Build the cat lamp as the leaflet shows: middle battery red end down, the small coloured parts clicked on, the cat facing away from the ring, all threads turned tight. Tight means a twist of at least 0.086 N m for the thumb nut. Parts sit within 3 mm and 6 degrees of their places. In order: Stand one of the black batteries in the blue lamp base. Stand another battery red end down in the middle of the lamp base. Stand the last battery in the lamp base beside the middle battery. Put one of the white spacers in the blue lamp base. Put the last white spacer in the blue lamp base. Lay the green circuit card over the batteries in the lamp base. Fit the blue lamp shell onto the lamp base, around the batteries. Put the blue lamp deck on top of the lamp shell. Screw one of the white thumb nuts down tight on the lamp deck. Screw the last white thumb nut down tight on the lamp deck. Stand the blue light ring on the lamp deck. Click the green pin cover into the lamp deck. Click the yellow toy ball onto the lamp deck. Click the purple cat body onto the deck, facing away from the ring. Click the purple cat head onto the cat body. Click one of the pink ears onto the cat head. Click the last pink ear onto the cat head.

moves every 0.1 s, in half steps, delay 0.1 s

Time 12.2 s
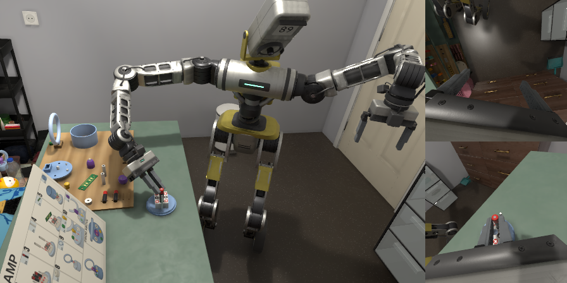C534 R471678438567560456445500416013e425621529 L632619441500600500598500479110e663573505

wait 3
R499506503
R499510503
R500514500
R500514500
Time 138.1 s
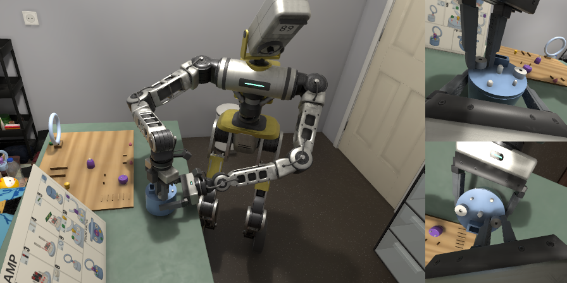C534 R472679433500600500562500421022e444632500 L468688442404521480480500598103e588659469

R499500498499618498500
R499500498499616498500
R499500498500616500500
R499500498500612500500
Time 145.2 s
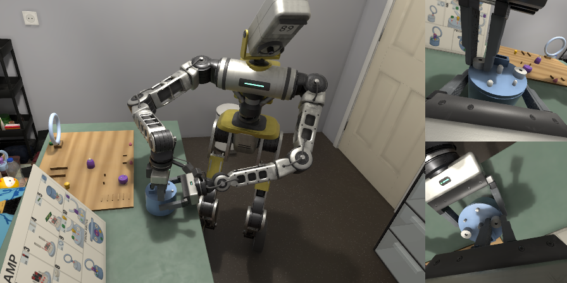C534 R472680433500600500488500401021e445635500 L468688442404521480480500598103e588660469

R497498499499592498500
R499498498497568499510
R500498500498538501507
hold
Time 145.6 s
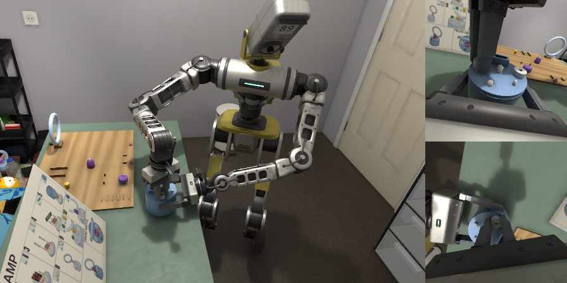C534 R471680433500600499427499431029e446637500 L468688442404521480480500598103e588659469

hold
R500500500502490499500
R500500500502452499500
R500500500500410500500
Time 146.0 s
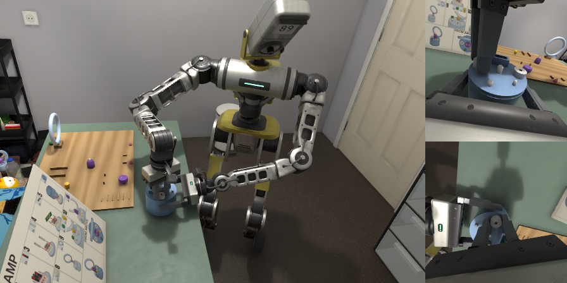C534 R471679433500600499425499433028e446637500 L468688442404521480480500598103e588660469

R498500501499390503500
R498500501501386502500
R500500500500386500500
R500500500500386500500
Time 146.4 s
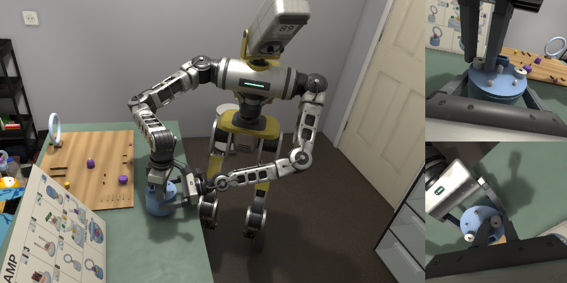C534 R471679433499600500493500400028e445634500 L468688442404521480480500598103e588660469

R500500500500386500500
R500500500500388500500
R500500500501388502500
R500500500501386502500
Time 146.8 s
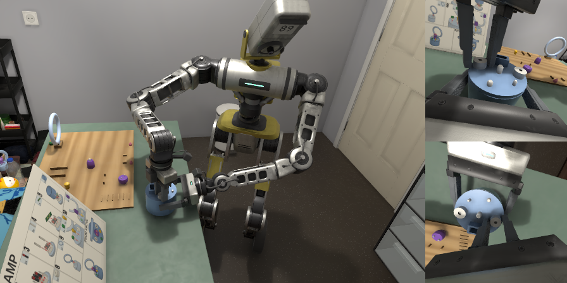C534 R471680433500600499571500429028e444632500 L468688442404521480480500598103e588660470

R500500500500386500500
R500500500500388500500
R500500500500388500500
R500498500500386500500
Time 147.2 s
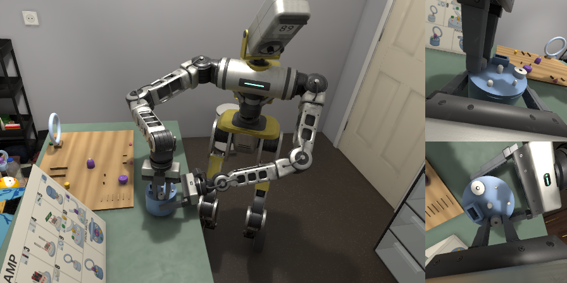C534 R471680433500600500600500508028e443630499 L468688442404521480480500598103e588660470

R498500501500386500500
R500500500500386500500
R500500500501386502500
R500500500501386502500
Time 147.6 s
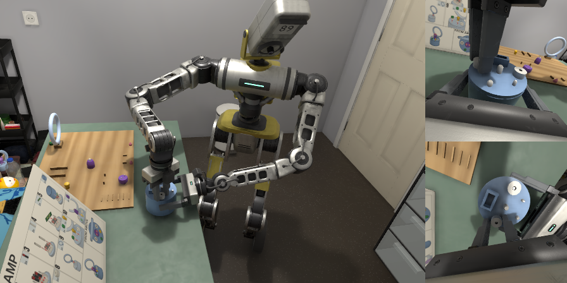C534 R471680433500600499558501581028e443628500 L468688442404521480480500598103e588660470

R500500500500388500500
R500500500500388500500
R500500500500386500500
R500500500500386500500
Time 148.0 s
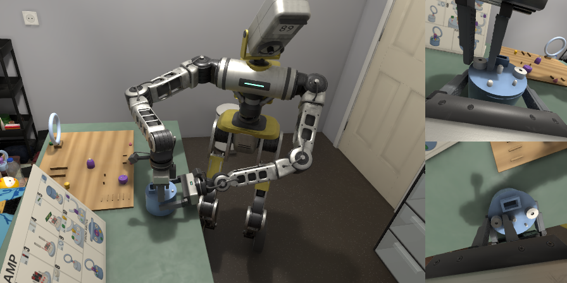C534 R471680433500600499476501597028e442626499 L468688442404521480480500598103e588660470

R500500500501386502500
R500500500501386502500
R500500500500388500500
R500500500500392500500
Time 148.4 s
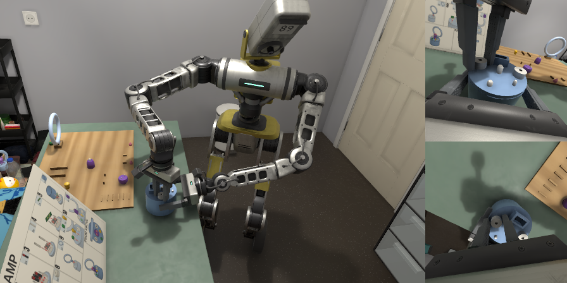C534 R471680433499600499410500544028e442625499 L468688442404521480480500598103e588660470

R500498500501408502500
R500498500501430502500
R500500500500462500500
hold
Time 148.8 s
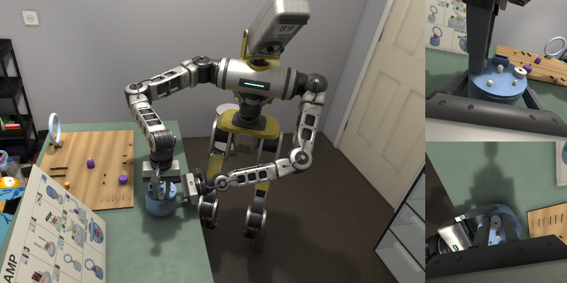C534 R471679433499600499403499477028e442624499 L468688442404521480480500598103e588660470

hold
R501500502500500500490
hold
hold
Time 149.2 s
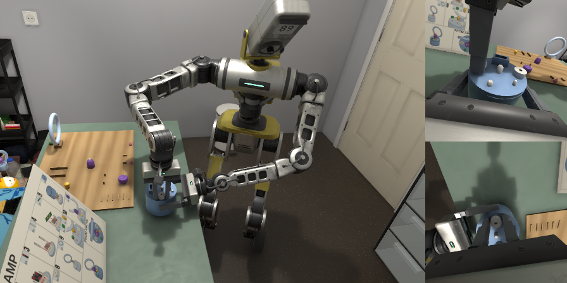C534 R471679433500600499404499472024e442624499 L468688442404521480480500598103e588660470

hold
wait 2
R500500500500548500500
R500500500500596500500
R500500500500612500500
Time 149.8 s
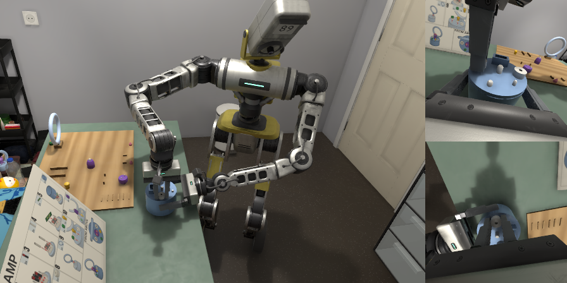C534 R471679433500600499401499486022e442624499 L468688442404521480480500598103e588660470

R500500500499614498500
R500500500499614498500
R500500500499614498500
R500500500499614498500
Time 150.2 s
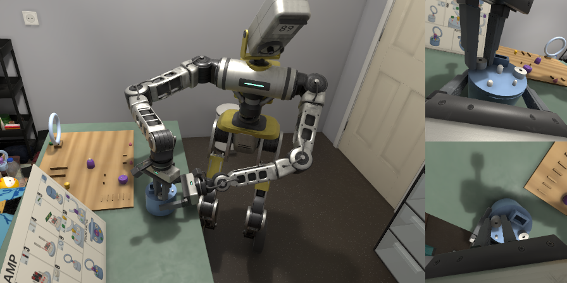C534 R471679433499600499425500566022e442625499 L468688442404521480480500598103e588660470

R500500500499614498500
R502500499499614498500
R502500499499612498500
R502500499499612498500
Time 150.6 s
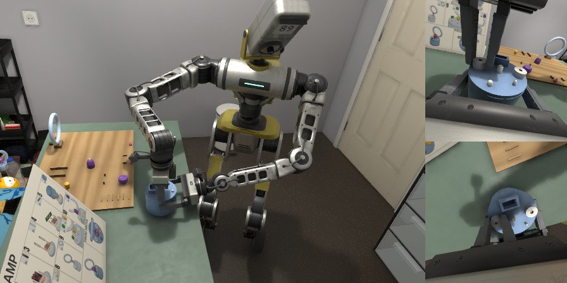C534 R471679433499600500502500600022e443627499 L468688442404521480480500598103e588660470

R502500499497614499500
R501500497498614501500
R501500497499614498500
R501500497497614499500
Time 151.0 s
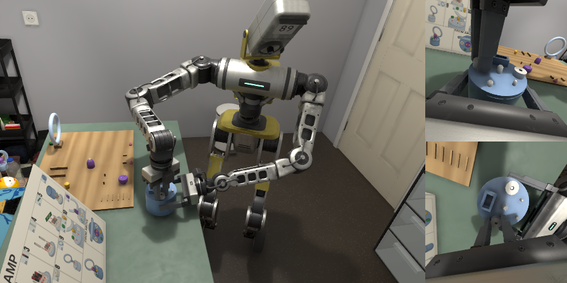C534 R471680433499600500577501563022e443629499 L468688442404521480480500598103e588660469

R501500497497614499500
R501500497499614498500
R499500498499612498500
R499500498498612501500
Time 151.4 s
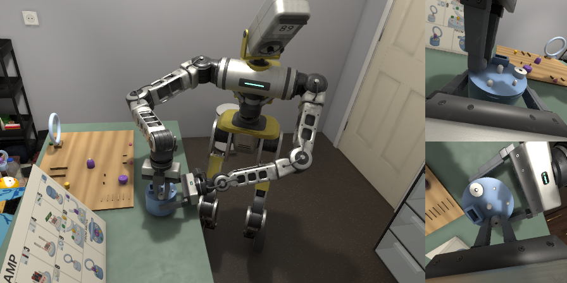C534 R471680433500600500598500482022e443631500 L468688442404521480480500598103e588660469

R499500498498614501500
R499500498499614498500
R499500498499614498500
R499500498500614500500
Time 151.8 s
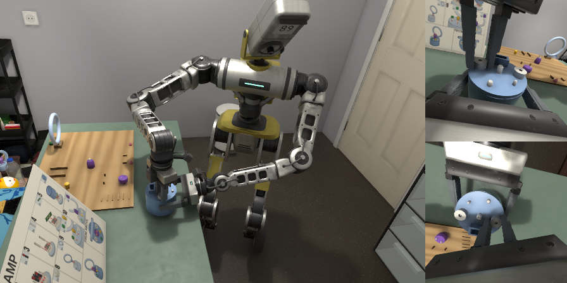C534 R472680433500600500550500414022e444633500 L468688442404521480480500598103e588660469

R499500498500614500500
R499500498500614500500
R499500498498610501500
R499500498498592501500
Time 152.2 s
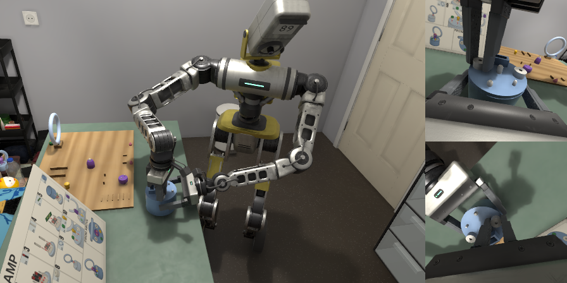C534 R472680433500600500467500406022e445635500 L468688442404521480480500598103e588660469

R499498498499568498510
R499498498499538498506
R500500500500504500500
R501502502500454500500
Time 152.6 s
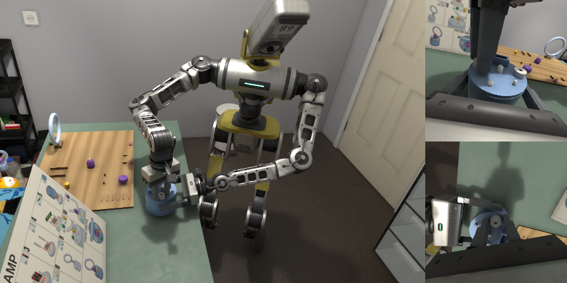C534 R471679433500600500424500435028e446637500 L468688442404521480480500598103e588660469

R501500502500408500500
R498500501499390503500
R500500500501386502500
R500500500500386500500
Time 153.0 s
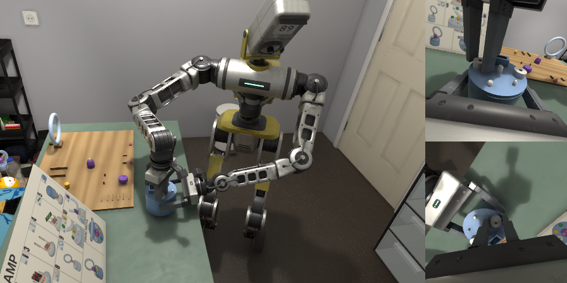C534 R471680433499600499470499404028e445635500 L468688442404521480480500598103e588660469

R500500500500388500500
R498500501500388500500
R500498500500386500500
R500500500501386502500
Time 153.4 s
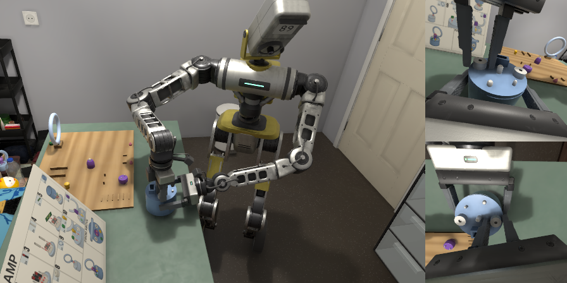C534 R471680433500600499553500415028e444632500 L468688442404521480480500598103e588660469

R500500500501386502500
R500500500500386500500
R500500500500388500500
R500500500500388500500
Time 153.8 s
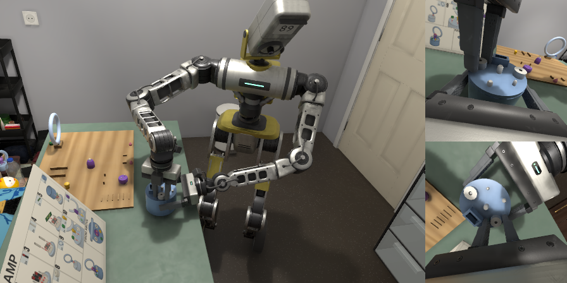C534 R471680433500600500599500486028e443630500 L468688442404521480480500598103e588660469

R500498500500386500500
R500500500500386500500
R500500500500386500500
R498500501501386502500
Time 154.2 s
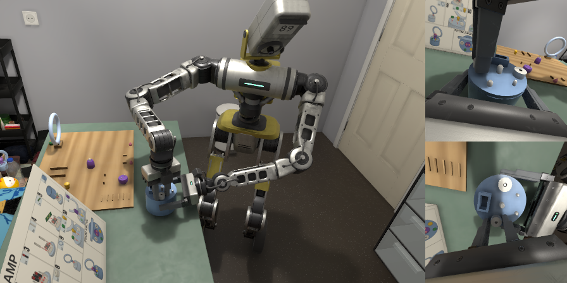C534 R472679433500600499575501566028e443628500 L468688442404521480480500598103e588660469

R500500500501388502500
R502500499500388500500
R500500500500386500500
R500500500500386500500
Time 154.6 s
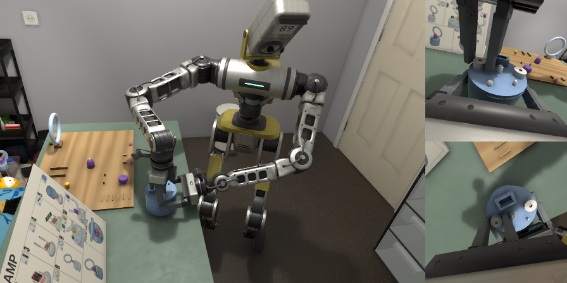C534 R472680433500600499498501600028e442627499 L468688442404521480480500598103e588660470

R500500500501386502500
R500500500501386502500
R500500500500386500500
R500500500500388500500
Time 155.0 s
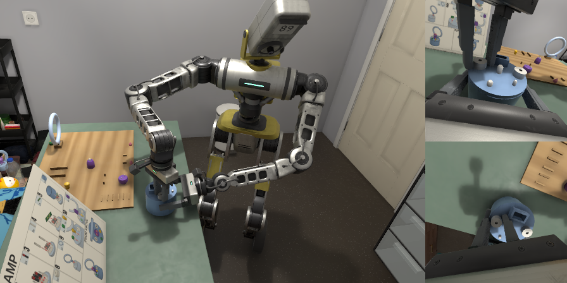C534 R471680433499600499422500563028e442625499 L468688442404521480480500598103e588660469

R500500500501392502500
R500498500501408502500
R500498500500432500500
R500500500500462500500
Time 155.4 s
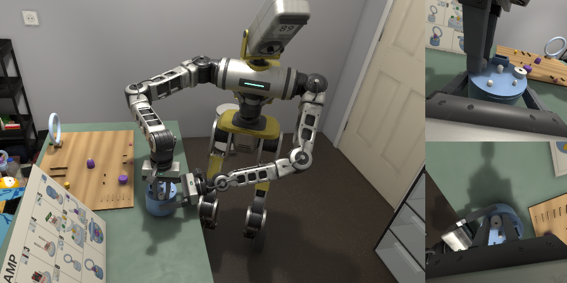C534 R471679433499600499401499489028e442624499 L468688442404521480480500598103e588660469

hold
hold
R500500500500500500490
hold
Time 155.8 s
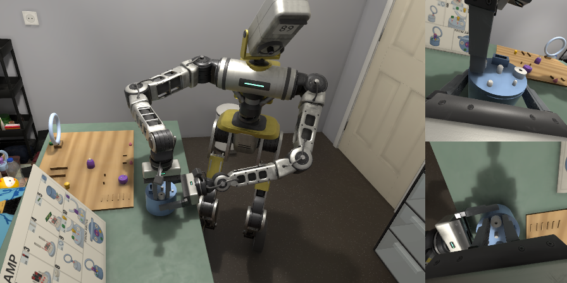C534 R471679433499600499404499473028e442624499 L468688442404521480480500598103e588660469

hold
hold
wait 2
R498500501500548500500
R498500501500598500500
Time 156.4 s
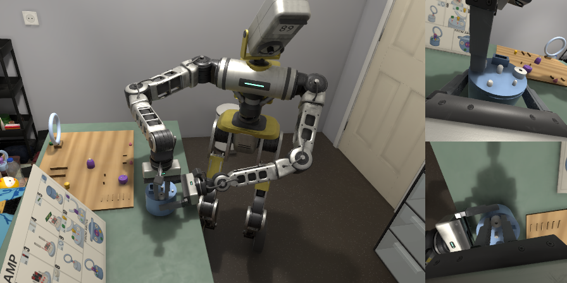C534 R472679433499600499403499477022e442624499 L468688442404521480480500598103e588660470

R500500500499612498500
R500500500499612498500
R500500500499614498500
R500500500499614498500
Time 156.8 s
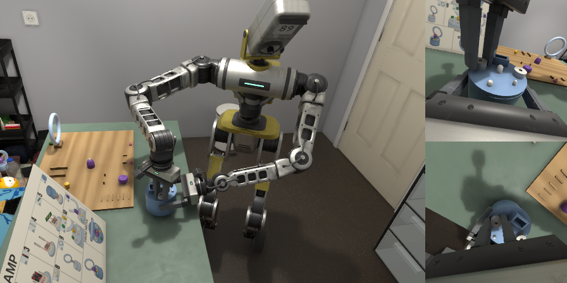C534 R471679433499600499419500558022e442625499 L468688442404521480480500598103e588660470

R500500500499614498500
R502500499499614498500
R502500499499612498500
R502500499499612498500
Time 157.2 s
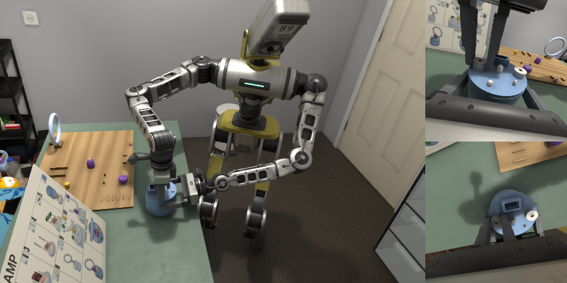C534 R471679433499600500492500600022e442626499 L468688442404520480480500598103e588660470

R502500499497614499500
R502500499497614499500
R501500497499614498500
R501500497499612498500
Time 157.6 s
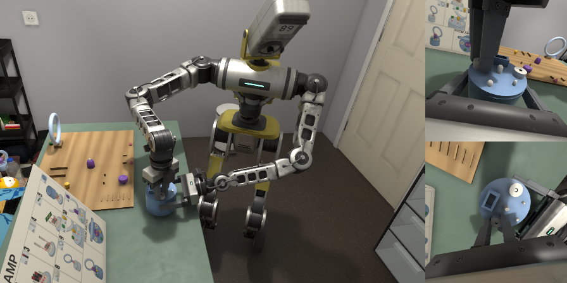C534 R471680433500600500570501571022e443628500 L468688442404521480480500598103e588660470

R501500497498612501500
R501500497498614501500
R501500497497614499500
R501500497497614499500
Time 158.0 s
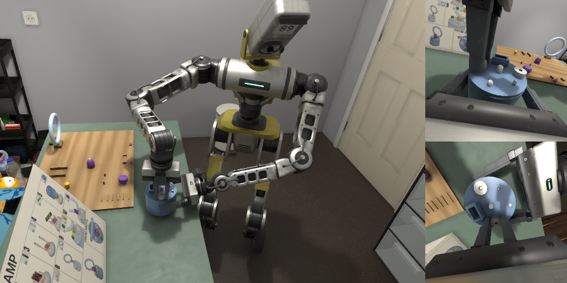C534 R471680433499600500600501493022e443630499 L468688442404521480480500598103e588660469

R500500496497614499500
R498500497499614498500
R498500497499614498500
R499500498498614501500
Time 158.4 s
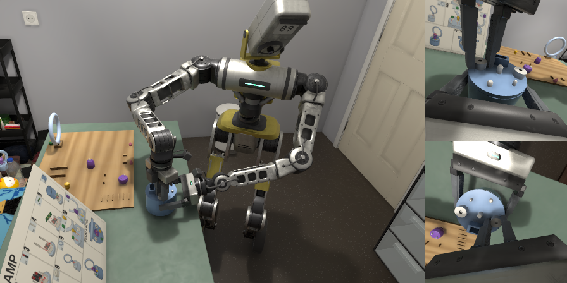C534 R472680433500600500559500419022e444632500 L468688442404521480480500598103e588660469

R499500498498614501500
R499500498497612499500
R497500499499612498500
R497500499500610500500
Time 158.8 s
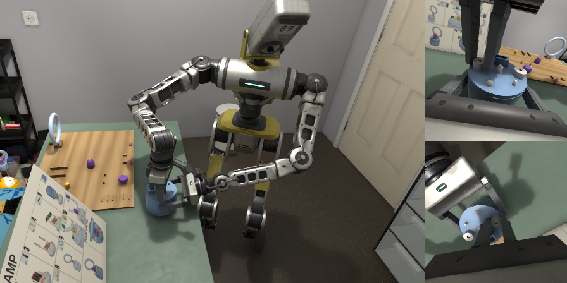C534 R472680433500600499477499403022e445634500 L468688442404521480480500598103e588660469

R497500499500592500500
R497500499500570500510
R498500501500538500506
R500500500500512500500
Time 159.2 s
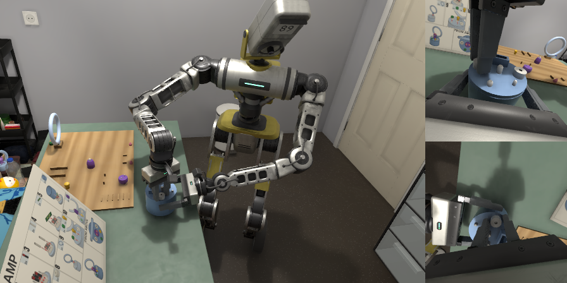C534 R471680433500600500425500434032e446636500 L468688442404521480480500598103e588659469

hold
R500498500500492500500
R500500500500452500500
R500500500500410500500
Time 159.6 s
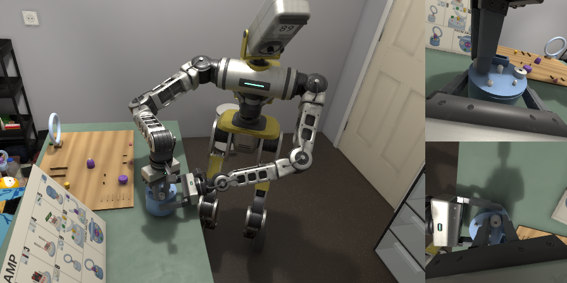C534 R471679433500600500428500431028e446637500 L468688442404521480480500598103e588660469

R500500500501394502500
R501500502501390502500
R500500500500390500500
R500500500500390500500
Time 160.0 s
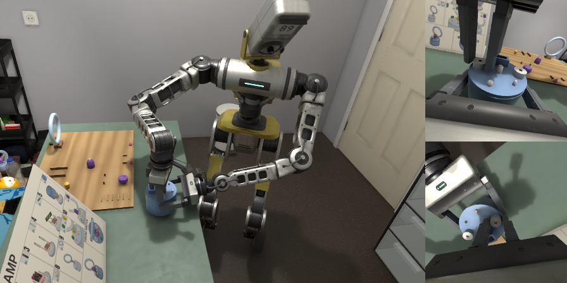C534 R471680433499600500500500400028e445634499 L468688442404521480480500598103e588660470

R500500500500390500500
R500498500500388500500
R500500500500388500500
R500500500500390500500
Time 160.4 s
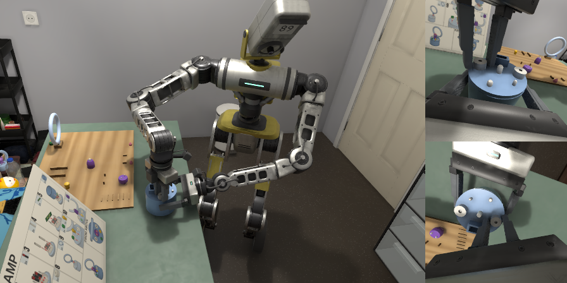C534 R471679433500600500575500434028e444632500 L468688442404521480480500598103e588660470

R500500500500390500500
R500500500500390500500
R498500501501390502500
R500498500500390500500
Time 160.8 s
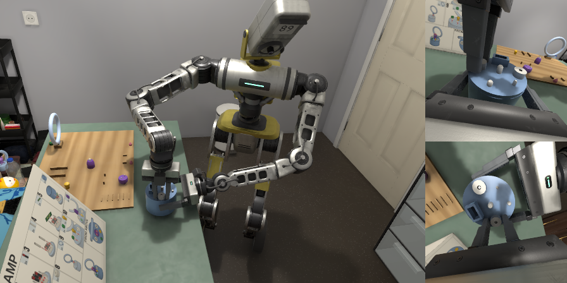C534 R471680433500600500599500512028e443630499 L468688442404521480480500598103e588660470

R500500500500390500500
R500500500500390500500
R500500500500390500500
R500500500500392500500
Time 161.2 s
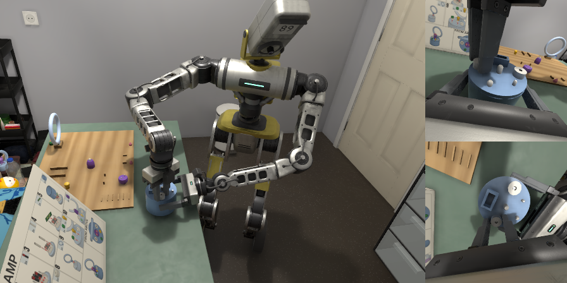C534 R471679433500600500557500582028e443628499 L468688442404521480480500598103e588660470

R500500500500410500500
R500500500500434500500
R500500500500464500500
R500500500500488500500
